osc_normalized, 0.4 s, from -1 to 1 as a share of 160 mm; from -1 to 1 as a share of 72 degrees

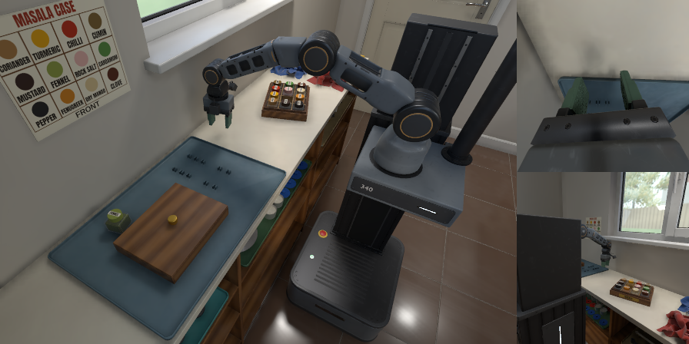R 143 -603 87, 0 0 -100, -23 97 -1, 52. Base. Camera 880 -51 703, -64 -34 -69, -48 88 2

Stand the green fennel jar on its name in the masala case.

[0.000, 0.000, 0.000, 0.000, 0.000, 0.000, -0.12, 0.576, 0.001, 0.002]
